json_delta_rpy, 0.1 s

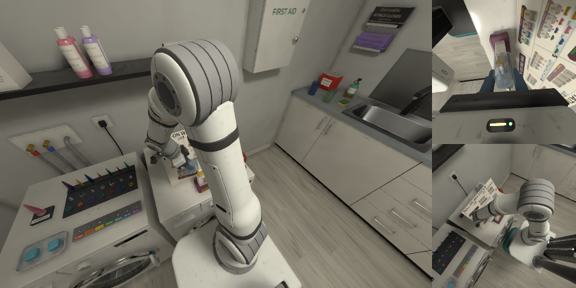R 424 33 225, -1 -41 -91, 100 -6 2, 37. Base. Camera -5 112 787, 62 -32 -71, -46 -89 0

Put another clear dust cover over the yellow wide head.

{"arm": {"position": {"x": -3.8, "y": -7.4, "z": -0.7}, "rotation": {"roll": -0.1, "pitch": 0.3, "yaw": 1.3}, "grip": 0.00}}
